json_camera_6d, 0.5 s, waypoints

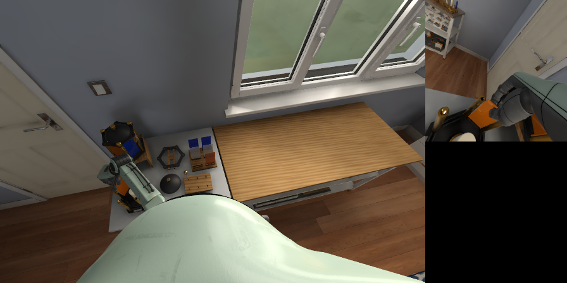R -510 216 918, -2 56 83, -98 -16 9, 0, tips 20 46 149, 30 66 149, 8 63 149, -13 52 67. Base. Camera 1787, 0 -57 -82
{"arm": {"position": [-0.510, 0.216, 0.918], "rotation": [-0.187, 0.810, -0.555, -0.982, -0.163, 0.092], "gripper": 0.000, "thumb": [0.020, 0.046, 0.149], "index": [0.030, 0.066, 0.149], "middle": [0.008, 0.063, 0.149], "ring": [-0.013, 0.052, 0.067]}, "base": [0.000, 0.000, 0.000]}

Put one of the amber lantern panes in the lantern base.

{"arm": {"position": [-0.511, 0.223, 0.928], "rotation": [-0.187, 0.811, -0.555, -0.982, -0.163, 0.092], "gripper": 0.000, "thumb": [0.021, 0.059, 0.145], "index": [0.030, 0.061, 0.148], "middle": [0.007, 0.056, 0.145], "ring": [-0.013, 0.052, 0.067]}, "base": [0.000, 0.000, 0.000]}
